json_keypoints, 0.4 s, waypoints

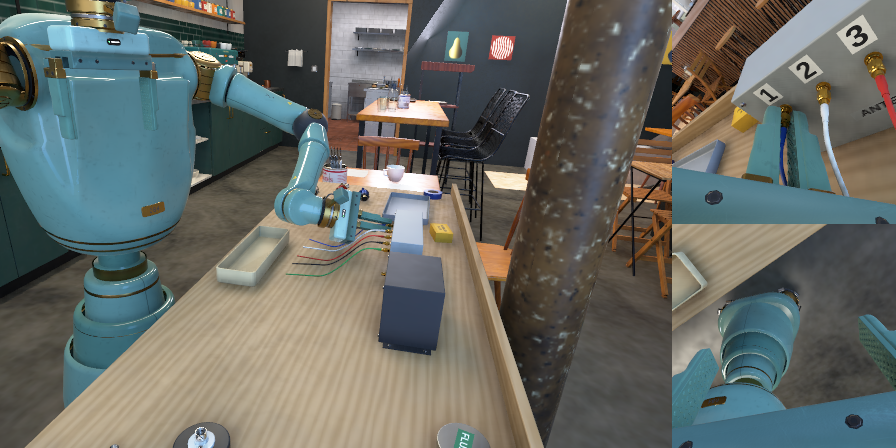R 385 -224 1161, 0 0 -100, 0 -100 0, 110. L 610 256 921, 77 61 -21, 19 -53 -82, 7. Base. Camera 947 -591 1255, -45 82 -35, 87 50 5
{"right": {"points": [384.8, -223.8, 1281.1, 385.1, -158.8, 1161.1, 385.0, -288.8, 1161.1]}, "left": {"points": [518.4, 183.6, 946.8, 612.9, 249.0, 909.8, 607.6, 263.7, 932.4]}, "base": [0.0, 0.0, 0.000]}

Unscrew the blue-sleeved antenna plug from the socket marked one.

{"right": {"points": [384.7, -223.5, 1281.2, 385.0, -158.6, 1161.2, 385.0, -288.6, 1161.2]}, "left": {"points": [509.0, 213.3, 965.3, 614.9, 246.6, 918.3, 606.9, 269.5, 922.8]}, "base": [0.1, 0.0, 0.000]}
